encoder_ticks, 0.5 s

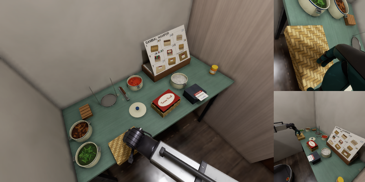R joints -8 83 119 -8 -63 -11, 687 70 104, -24 -30 -92, 91 26 -32, 62, tips 15 9 122, 24 86 123, 6 86 123, -9 31 78, -19 32 71. Torso joints 699. Base. Camera 476 166 847, 49 -40 -77, -72 -69 -11
1953,2995,119,1952,1328,1923,62,15,9,122,24,86,123,6,86,123,-9,31,78,-19,32,71,699,0,0,2048

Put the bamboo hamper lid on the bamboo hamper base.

1923,2999,120,1950,1274,1702,62,15,9,122,24,85,123,6,87,123,-9,31,78,-18,32,71,699,0,0,2048
